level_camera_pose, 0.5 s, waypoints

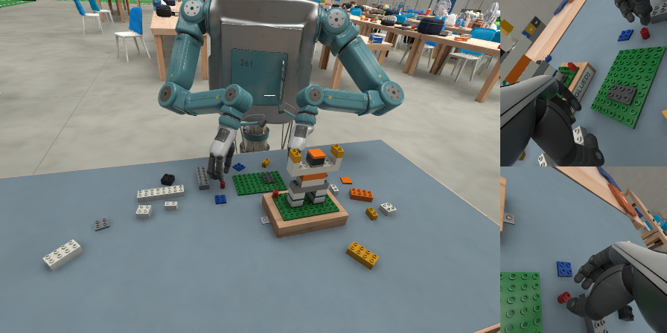R -57 467 626, 0 100 0, -47 0 -88, 25, tips 15 27 124, 24 66 126, 6 67 125. L 160 471 684, 0 100 0, 25 0 97, 27, tips 16 -18 106, 16 -76 108, 7 -43 74. Base. Camera 524, 3 57 82, 100 -6 0
R486617407500600500453500412025t500500500i500500500m500500500 L540618421500600500525500597027t500500500i500500500m500500500 B500500500

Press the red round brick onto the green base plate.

R486620407500600500451500413025i500500501m501500500 L556619424500600500556500583027t499500500
